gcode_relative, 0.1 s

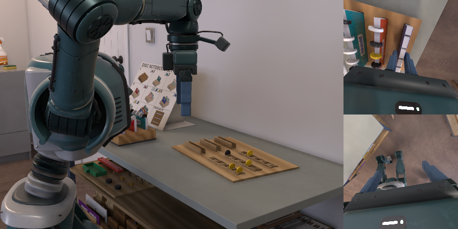R 290 -200 338, 0 0 -100, 0 -100 0, 110. L 84 660 89, -1 1 -100, -86 -51 1, 20. Base. Camera 203 -1163 546, 6 97 -23, 100 -6 0

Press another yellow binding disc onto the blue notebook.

T2 G91 G1 X2.5 Y-2.1 Z19.5 A0.0 B0.0 C1.7 S19.8
